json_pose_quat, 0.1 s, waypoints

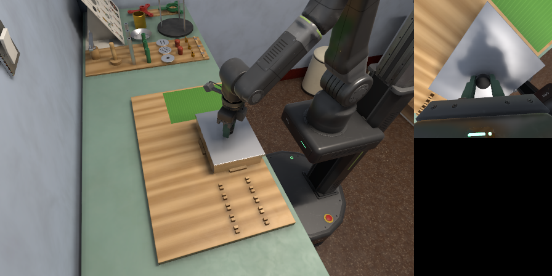R 464 4 91, 0 0 -100, -71 -71 0, 31. Base. Camera 721 536 749, -21 -61 -77, -96 28 3
{"arm": {"position": [0.464, 0.004, 0.091], "rotation": [0.000, 0.924, -0.382, -0.002], "gripper": 0.031}, "base": [0.000, 0.000, 0.000]}

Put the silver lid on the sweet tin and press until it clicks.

{"arm": {"position": [0.464, 0.003, 0.091], "rotation": [-0.003, 0.924, -0.382, -0.005], "gripper": 0.000}}
